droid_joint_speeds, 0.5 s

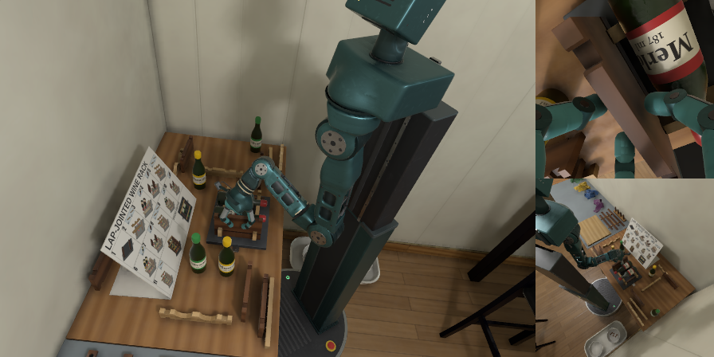R joints 66 -12 131 37 -96 130, 244 -187 114, 3 2 -100, -100 5 -3, 35, tips 0 -25 152, 24 14 152, -21 12 152. Torso joints 773. Base. Camera 568 420 1026, -40 -58 -71, -87 49 10

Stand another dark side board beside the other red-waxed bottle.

[0.14, 0.21, 0.19, 0.08, -0.37, 0.22, 0.68, 0.000, 0.001, -0.001, -0.002, -0.002, -0.001, 0.004, -0.003, -0.001, 0.000, 0.000, 0.000, 0.000]
